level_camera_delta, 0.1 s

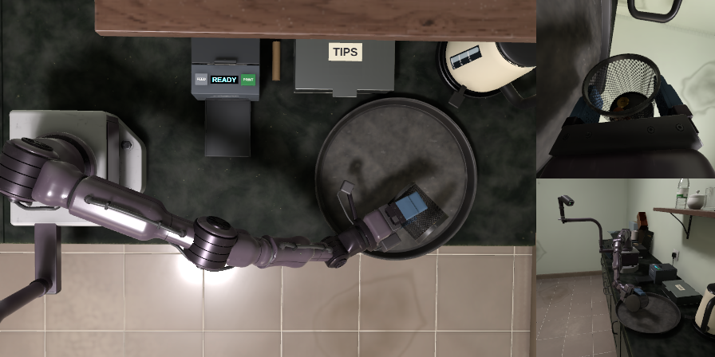R 314 1010 -99, 88 10 46, -7 -93 35, 79. Camera 1100, 3 100 -4, 100 -3 0

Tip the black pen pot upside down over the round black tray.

R500497499478498486495
